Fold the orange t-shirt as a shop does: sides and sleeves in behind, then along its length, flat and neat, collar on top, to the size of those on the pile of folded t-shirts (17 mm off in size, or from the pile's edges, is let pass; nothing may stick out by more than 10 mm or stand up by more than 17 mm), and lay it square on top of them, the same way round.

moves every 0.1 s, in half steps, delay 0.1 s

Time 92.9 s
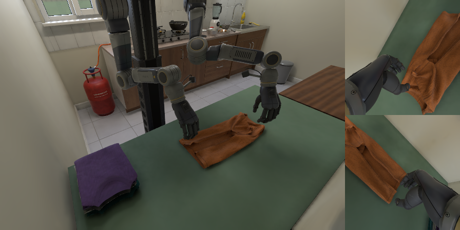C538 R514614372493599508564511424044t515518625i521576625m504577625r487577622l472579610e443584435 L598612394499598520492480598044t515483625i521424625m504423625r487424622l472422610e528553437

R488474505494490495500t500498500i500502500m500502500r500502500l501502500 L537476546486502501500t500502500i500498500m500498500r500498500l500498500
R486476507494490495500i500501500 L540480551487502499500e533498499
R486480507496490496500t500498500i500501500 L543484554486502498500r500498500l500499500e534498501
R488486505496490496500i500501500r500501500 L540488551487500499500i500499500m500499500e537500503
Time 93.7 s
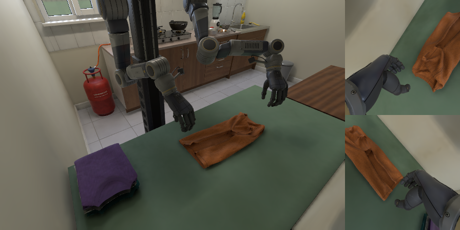C538 R510606374499600501575501434049t515515625i521579625m504579625r487579622l473582610e440584441 L614605413500600500493500600049t515485625i521421625m504421625r487420622l472418610e540554438

hold
hold
hold
hold
B501500500
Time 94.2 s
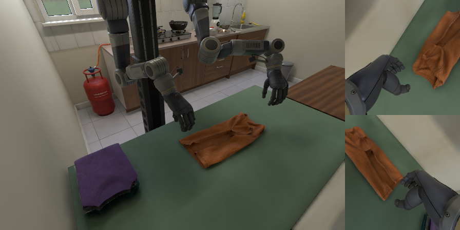C538 R510606374500600501575501434050t515515625i521579625m504580625r487579622l473582610e440584441 L615605414500600500494500600049t515485625i521421625m504421625r487420622l472418610e541554439

B508500500
R499500501 B520500500
B533500500
L504504493500500500500 B540500499
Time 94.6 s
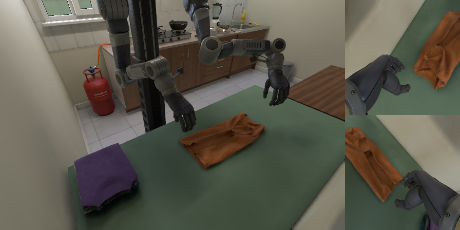C538 R511606372500600500575500434050t515515625i521579625m504580625r487579622l473582610e442584437 L616604412500600500494500600049t515485625i521421625m504421625r487420622l472418610e544554435

B540500499
B534500500
B522500500
R491492513 B508500500
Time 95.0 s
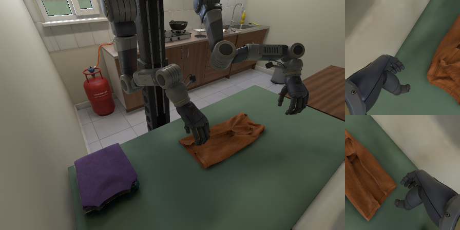C538 R522607355499600501575501434050t515515625i521579625m504580625r487580622l473582610e451584423 L627606395500600500494500600049t515485625i521421625m504421625r487420622l472418610e553554421

hold
hold
hold
hold
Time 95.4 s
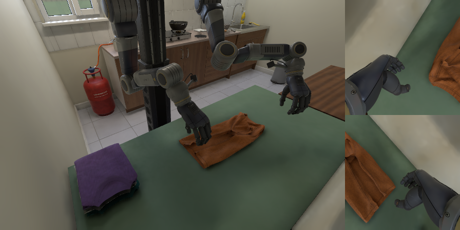C538 R521606356500600501575500434050t515515625i521579625m504580625r487580622l473582610e452584423 L627604396501600499494501600049t515485625i521421625m504421625r487420622l472418610e553554420

hold
hold
hold
hold
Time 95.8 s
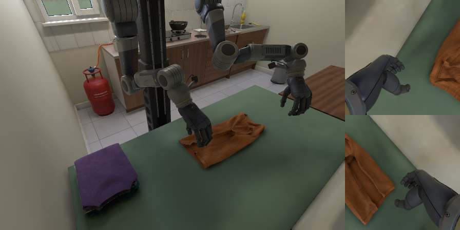C538 R523606354500600501575501434050t515515625i521579625m504580625r487580622l473582610e452584422 L628605395500600500494500600049t515485625i521421625m504421625r487420622l472418610e554554420

L497498503
Ri500501500
Rt500496500i500505501m500502500r500499499
Rt500488501i501514502m501509501r500483493l501493500
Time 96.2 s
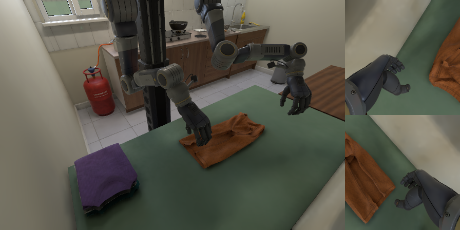C538 R522606355500600501575501434050t515515625i521579625m504580625r487580622l473582610e452584422 L627605395500600500494500600049t515485625i521421625m504421625r487420622l472418610e554554420

Rt500480500i502518501m502518501r501468477l504471491
Rt501479498i502516499m502522500r503465455l506458469
Rt501485498i502512497m502517499r503480455l505469455
Rl502488465
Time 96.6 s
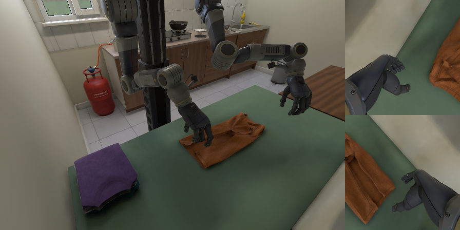C538 R522606355500600501575501434088t515495625i523599626m505597627r489546595l477550598e452584422 L628605395500600500494500600049t515485625i521421625m504421625r487420622l472418610e554554420

Rl500500482
Rr500500497l501500496
R500498503t500501501i500502500m500499500l501500498
R505498510500496500500l500500498 L497498503500504500500
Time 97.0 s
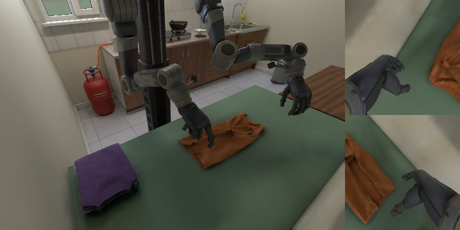C538 R522606355500600501575501434096t516487623i524603625m506606625r490540567l479538562e452584422 L628605395500600500494500600049t515485625i521421625m504421625r487420622l472418610e554554420

R513498519500492500500t499503501i500499500m500501500l500501498 L496498504500506500500
R520500531500486500500t499507502i500497501m500498500r500500499l500501498 L495500506500510500500
R528500541500480500500t500505501i500495501m500496500 L492502506500516500500r500501500
R536500550499476499500 L492502506500520500500
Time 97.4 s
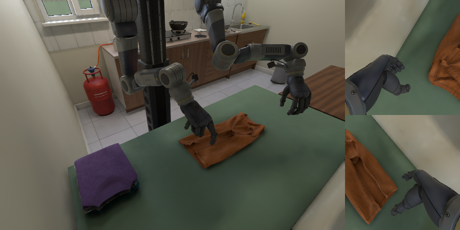C538 R525606359499600501579501438096t515491624i524603625m506606625r490540566l479539560e452584422 L627605396500600500498500600049t515485625i521421625m504421625r487420622l472418610e555554420

R543500557499474499500t500503500i500495500m500495500 L491502508500522500500t500499500i500501500m500501500l500501500
R546500559500472500500t500503500m500495500 L491504508500522500500
R545500558500472500500t500504500i500496500m500495500 L489504506500522500500t501498500
R545502555500472500500t500503500i500496500m500495500 L489504506500522500500t501500500
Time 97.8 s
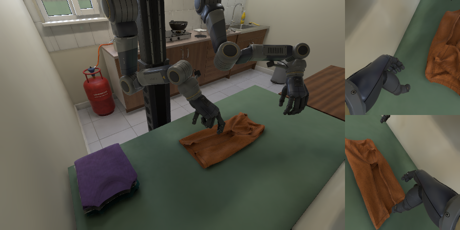C538 R535606370499600500589501455086t515497625i524597626m506599625r490540566l479539559e452584421 L625606397500600500515500599048t515485625i521422625m504422625r487421622l472419610e557555422

R546502557501472499500t500503500i500496500m500495500 L489506506500522500500
R546500557501472499500t500503500i500496500m500495500 L489506506500522500500
R546500554500474500500t500507500i500496500m500495500 L489506506500522500500t500499500r500501500
R547502552499472499500t500503500i500496500m500495500 L490506505500522500500e514496502
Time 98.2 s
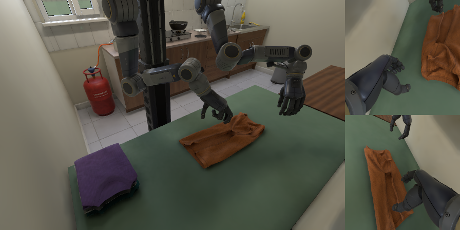C538 R545607383499600500597501475076t515501625i523592626m506593625r490540566l479539559e455584417 L623608398500600500531500595048t515485625i521422625m504422625r487421622l472419610e560557423

R548502551500472497500t500506500i500496500m500495500 L490508505500522500500t500498500i500501500l500501500
R548502551501472499500t500502500i500496500m500495500 L489506504499522501500t499500500m500501500
R548502551500472500500t500502500i500496500m500495500 L489508504500522500500
R550504549500474500500t500502500i500496500m500495500 L490508502500520500500
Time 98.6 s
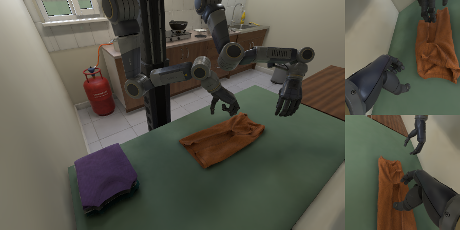C538 R556607394500600500600500497065t515507625i523587626m506586625r490540566l479539559e461584412 L621610399500600500547500588046t515483625i521423625m504422625r487422622l472420610e562557424

R551506548501476499500i500495500m500496500 L489508504500520500500
R550508547501476499500t500502500m500497500 L489510504500518500500
R548510548500476500500t500503500i500497500m500498500 L487510502500518500500
R550512547500476497500 L487512502500520500500
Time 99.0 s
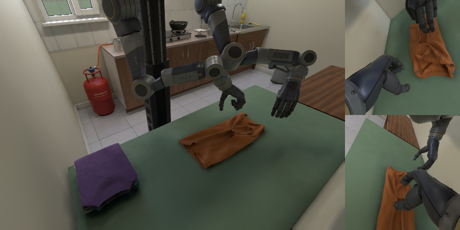C538 R568609404499600500599501516057t515509625i523581626m506581625r490540566l479539559e470581406 L619612399500600500560500580046t515484625i521423625m504423625r487422622l472420610e564558426

R551514545500476497500t500503500i500498500m500498500 L489514504500520500500
R552516546500476500500t500503500 L490514502500518500500
R546516541500480500500t500501500 L489512501500516500500
R524510524501488499500t500508499i500496499m500496499r500500499l500500499 L492506501500510500500e506518521
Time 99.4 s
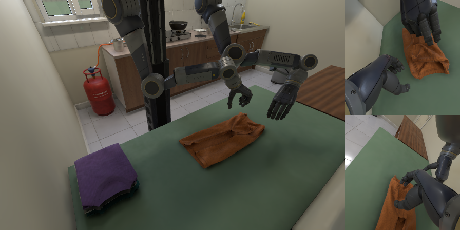C538 R580612414499600500594501534052t515512625i523579626m506579626r490540566l479539559e481577402 L617615399500600500571500570046t515484625i521423625m504423625r487422622l472420610e565558427

Rt500502500i501500500m500500499r500500501l500500501 Le508530534
R497498500i500501500m500501500r500500501l500500501 L496498502e509528535
Le509524535
R497498500i500501500 Le512522535
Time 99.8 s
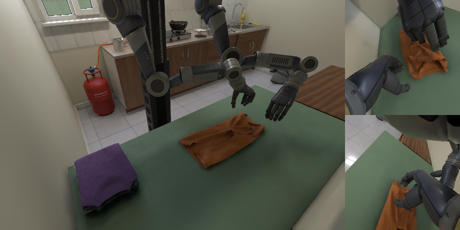C538 R584614418500600500592500539048t515515625i524578625m506578625r490540566l479539560e485576402 L617616399500600500574500567046t515484625i521423625m504423625r487422622l472420610e566564433

Le512518535
Le513516533
Le515514534
Le515514534
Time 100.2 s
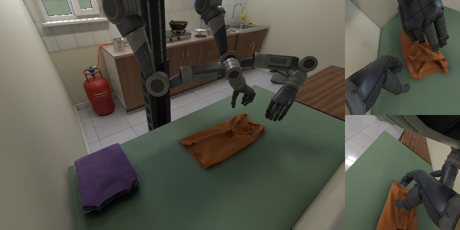C538 R584614417500600500592500539049t515515625i524579625m506579625r490540566l478539560e485576402 L617616399500600500574500567046t515484625i521423625m504423625r487422622l472420610e569568441

Le516510533
Le516508533
Le519506533
Le519506533
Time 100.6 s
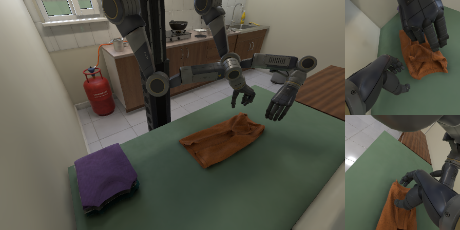C538 R584614417500600500592500539049t515515625i524579625m506579625r490540566l478539560e485576402 L617616399500600500574500567046t515484625i521423625m504423625r487422622l472420610e572571448

Le520504531
Le519500530
Le522498530
L497498500e522498530
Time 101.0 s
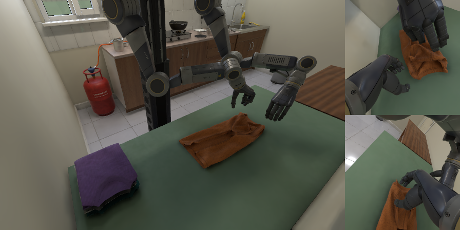C538 R584614417500600500592500539049t515515625i524579625m506579625r490540566l478539560e485576402 L617616399500600500574500567046t515484625i521423625m504423625r487422622l472420610e576572455

Le523496528
Le525492530
Rt500501500i500499500m500499500 Le525490530
R512504513499494499500 L494504500500504500500e523490523
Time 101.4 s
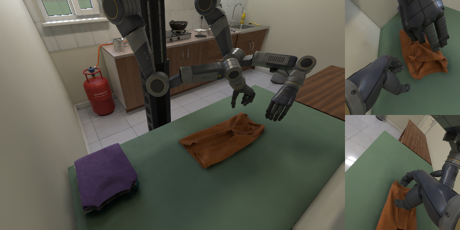C538 R584614417500600500592500539049t515515625i524579625m506579625r490540566l478539560e485576402 L617616399500600500574500567046t515484625i521423625m504423625r487422622l472420610e581571462

R534514530499484499500 L492510501500512500500e517490507
R545518537500478500500 L490514499499516499500e511492496
R543516533500480500500 L490514499500516500500
R533512526501486499500 L492510501500512500500
